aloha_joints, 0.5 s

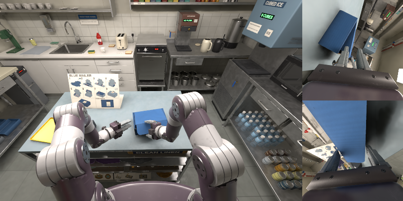R joints -17 32 32 111 -31 -47 -63, 477 23 980, 56 56 -61, -68 -11 -72, 81. L joints 21 34 46 96 -67 -73 -73, 499 151 1006, 69 -67 -26, 34 -2 94, 27. Torso joints 785. Base. Head 0 43. Camera 26 1 1666, 72 0 -69, 0 -100 0
[0.375, 0.588, 0.810, 1.673, -1.166, -1.277, -1.282, 0.29, -0.290, 0.552, 0.555, 1.933, -0.535, -0.823, -1.094, 0.87, 0.785, 0.000, 0.000, 0.000, 0.000, 0.758]

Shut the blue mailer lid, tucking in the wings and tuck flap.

[0.373, 0.589, 0.810, 1.671, -1.164, -1.276, -1.281, 0.29, -0.289, 0.456, 0.505, 1.987, -0.588, -0.744, -1.021, 0.86, 0.785, 0.000, 0.000, 0.000, 0.000, 0.758]
